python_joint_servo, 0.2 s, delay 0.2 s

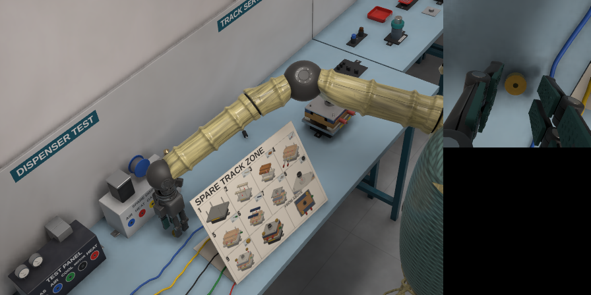R joints 103 -11 60 60 -61 -70 -22, 803 299 51, -1 0 -100, -99 11 1, 42. Torso joints 643. Base. Camera -47 1008 1440, 46 -54 -70, -82 -57 -11
arm.servo_j([1.805, -0.190, 1.049, 1.056, -1.057, -1.221, -0.376])
arm.gripper.move(0.042)
torso.move(0.643)
base.move(0.000, 0.000, 0.000)

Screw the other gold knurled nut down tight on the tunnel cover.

arm.servo_j([1.768, -0.198, 1.043, 1.039, -1.084, -1.204, -0.373])
